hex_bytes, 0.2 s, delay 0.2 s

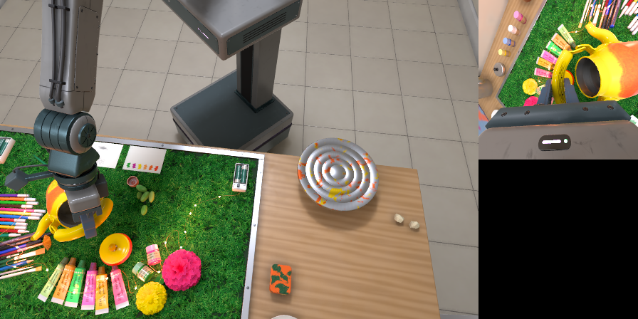R -313 594 147, -13 86 -49, -55 34 76, 23. Camera 720, -1 89 45, 100 1 0

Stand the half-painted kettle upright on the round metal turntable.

83D72A6468557EE81DFFF
